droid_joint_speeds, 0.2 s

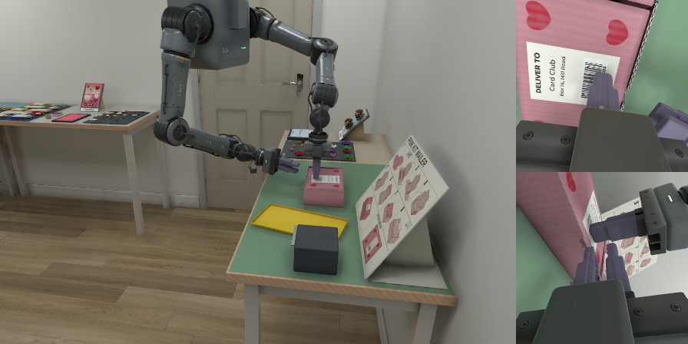R joints -7 16 -72 87 71 0 -72, 366 -56 93, 99 3 -14, 14 0 99, 14. L joints 73 2 -110 73 -58 -10 87, 447 -55 77, 4 -13 -99, -96 -29 0, 0. Torso joints 649. Base. Camera 846 -1294 605, -42 83 -37, 89 45 -1

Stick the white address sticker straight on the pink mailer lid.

[-0.03, 0.10, -0.01, 0.16, 0.02, -0.02, -0.05, 0.85, 0.06, 0.04, 0.06, 0.11, -0.08, -0.01, 0.06, 1.00, 0.001, 0.000, 0.000, 0.00]
